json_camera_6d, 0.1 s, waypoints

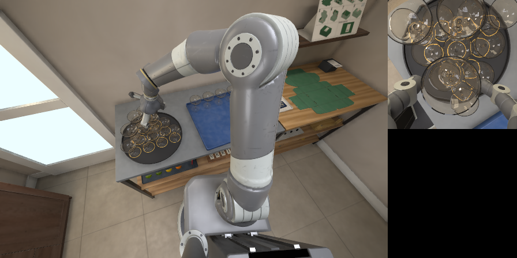R -229 -62 757, -24 47 85, 29 -80 52, 83, tips 0 -56 176, 30 109 169, 0 50 178, -30 106 171. Camera 858, 0 -55 -84
{"arm": {"position": [-0.229, -0.062, 0.757], "rotation": [-0.926, -0.372, -0.061, 0.288, -0.803, 0.522], "gripper": 0.083, "thumb": [0.000, -0.056, 0.176], "index": [0.030, 0.109, 0.169], "middle": [0.000, 0.050, 0.178], "ring": [-0.030, 0.106, 0.171]}}

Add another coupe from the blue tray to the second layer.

{"arm": {"position": [-0.258, -0.043, 0.764], "rotation": [-0.929, -0.362, -0.076, 0.271, -0.805, 0.528], "gripper": 0.069, "thumb": [0.000, -0.051, 0.176], "index": [0.030, 0.111, 0.167], "middle": [0.000, 0.043, 0.177], "ring": [-0.030, 0.106, 0.171]}}
